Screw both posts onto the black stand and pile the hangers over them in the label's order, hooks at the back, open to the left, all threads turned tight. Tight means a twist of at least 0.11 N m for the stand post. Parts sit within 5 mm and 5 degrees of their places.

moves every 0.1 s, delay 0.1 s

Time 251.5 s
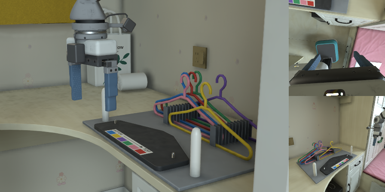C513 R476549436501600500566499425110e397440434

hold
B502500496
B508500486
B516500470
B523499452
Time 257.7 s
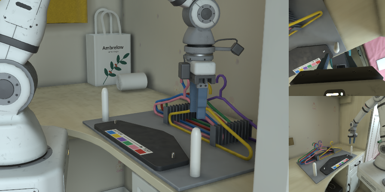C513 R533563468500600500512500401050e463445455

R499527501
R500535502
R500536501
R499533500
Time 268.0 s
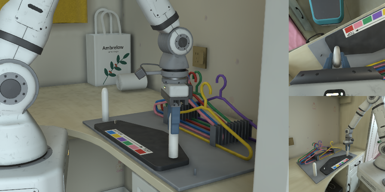C513 R521580488500600500490500599024e468449465

R500501499499561500500
R500501499499562500500
R500501499499562500500
R500500499499562500500
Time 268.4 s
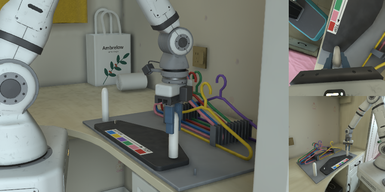C513 R521580488500600500567500575024e468449465

R500500498499562500500
R499500498499562500500
R499500498499562501500
R499500498499562501500
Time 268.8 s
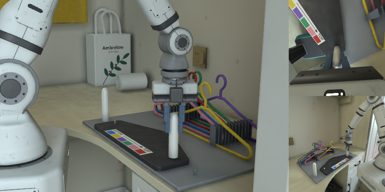C513 R521580488501600501600499495024e468449465

R499500498499562501500
R499500498499562501500
R498500499499562501500
R498500499499562501500
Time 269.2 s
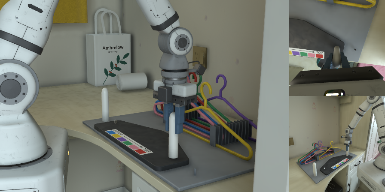C513 R522580488501600501558500419024e468449465

R498500499499562501500
R498500499499562501500
R498500499500562501500
R498500499500562501500
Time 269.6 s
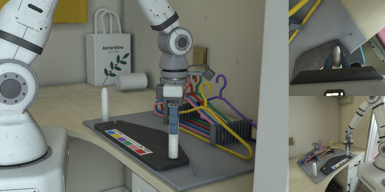C513 R522580488501600500473500404024e468449465

R498500500500562501500
R498500500500562501500
R498500500500562501500
R499500500500562501500
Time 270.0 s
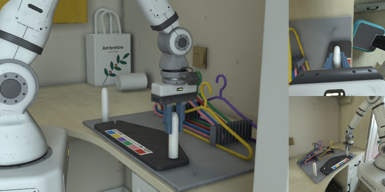C513 R521580488501600500408501460024e468449465

R499500500500562501500
R499500500500562501500
R499500500500562501500
R499500500500548500500
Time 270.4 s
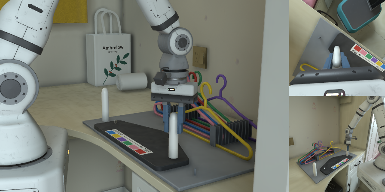C513 R521580488500600500412501547024e468449465

R500500500500524500500
hold
R500500500500501500500
hold
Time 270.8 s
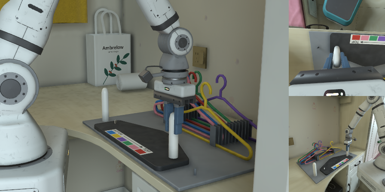C513 R521580488500600500440500580024e468449465

hold
R500500500500500500510
R500500500500500500507
hold
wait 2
